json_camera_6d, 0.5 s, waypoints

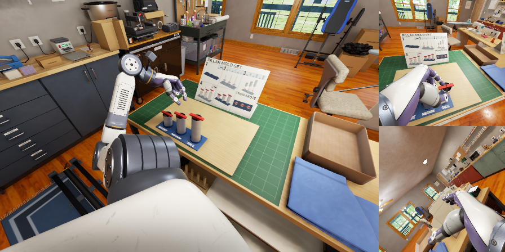R 550 411 20, 21 -70 68, 96 2 -28, 96, tips 15 -12 123, 21 106 124, 4 106 125, -13 107 122, -28 104 102. L -33 -108 604, 52 81 25, -57 56 -60, 11, tips 15 -28 125, 16 -65 126, 6 -43 74, -10 -40 66, -21 -39 59. Base. Head 65 44. Camera 627, 0 -72 -69
{"right": {"position": [0.550, 0.411, 0.020], "rotation": [-0.187, -0.715, -0.674, 0.959, 0.016, -0.283], "gripper": 0.096, "thumb": [0.015, -0.012, 0.123], "index": [0.021, 0.106, 0.124], "middle": [0.004, 0.106, 0.125], "ring": [-0.013, 0.107, 0.122], "little": [-0.028, 0.104, 0.102]}, "left": {"position": [-0.033, -0.108, 0.604], "rotation": [0.630, -0.167, -0.759, -0.574, 0.557, -0.600], "gripper": 0.011, "thumb": [0.015, -0.028, 0.125], "index": [0.016, -0.065, 0.126], "middle": [0.006, -0.043, 0.074], "ring": [-0.010, -0.040, 0.066], "little": [-0.021, -0.039, 0.059]}, "base": [0.000, 0.000, 0.000], "head": [1.140, 0.766]}

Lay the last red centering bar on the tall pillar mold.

{"right": {"position": [0.551, 0.411, 0.020], "rotation": [-0.187, -0.715, -0.674, 0.959, 0.016, -0.282], "gripper": 0.096, "thumb": [0.015, -0.012, 0.123], "index": [0.021, 0.106, 0.124], "middle": [0.004, 0.106, 0.125], "ring": [-0.013, 0.107, 0.122], "little": [-0.028, 0.104, 0.102]}, "left": {"position": [-0.059, -0.123, 0.577], "rotation": [0.628, -0.170, -0.760, -0.577, 0.554, -0.600], "gripper": 0.011, "thumb": [0.015, -0.028, 0.125], "index": [0.015, -0.065, 0.126], "middle": [0.006, -0.043, 0.074], "ring": [-0.010, -0.040, 0.066], "little": [-0.021, -0.039, 0.059]}, "base": [0.000, 0.000, 0.000], "head": [1.140, 0.766]}
